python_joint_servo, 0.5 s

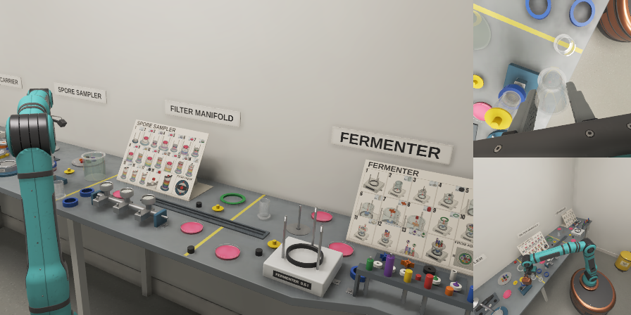R joints -72 10 85 0 84 -72, 276 666 190, 0 1 -100, -59 -81 -1, 42. Base. Camera -167 -1050 745, 62 72 -33, 76 -64 3
arm.servo_j([-1.257, 0.169, 1.487, 0.005, 1.475, -1.259])
arm.gripper.move(0.042)
base.move(0.000, 0.000, 0.000)

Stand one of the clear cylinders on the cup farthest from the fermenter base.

arm.servo_j([-1.041, -0.004, 1.647, 0.002, 1.492, -1.430])
arm.gripper.move(0.038)
